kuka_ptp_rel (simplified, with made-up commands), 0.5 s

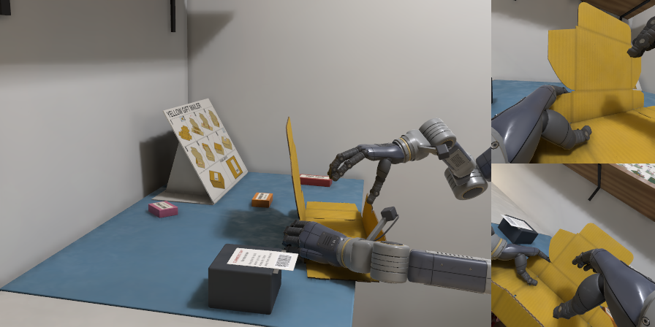R joints 23 49 -64 103 11 -59 37, 576 20 951, 50 23 -84, 76 34 55, 90, tips 20 -6 125, 21 99 126, 4 100 125, -12 100 122, -28 100 105. L joints 33 34 -42 65 97 -33 -32, 664 111 837, 35 -78 -52, -87 -6 -49, 55, tips 30 -19 123, 23 -93 125, 4 -84 125, -12 -84 122, -27 -83 109. Torso joints 492. Base. Camera 557 1209 1253, 22 -95 -21, -97 -23 1

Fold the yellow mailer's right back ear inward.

R: PTP_REL {A1 14.52, A2 9.74, A3 4.76, A4 -2.69, A5 40.58, A6 -8.20, A7 -28.51}
R: SET_thumb({thumb_x -4.2, thumb_y 0.7, thumb_z 0.1})
L: PTP_REL {A1 0.10, A2 0.00, A3 0.05, A4 0.05, A5 -0.05, A6 -0.13, A7 0.03}
L: GRIP(60.5)
SET_base({forward -0.5, left -0.2, turn_left -0.06})
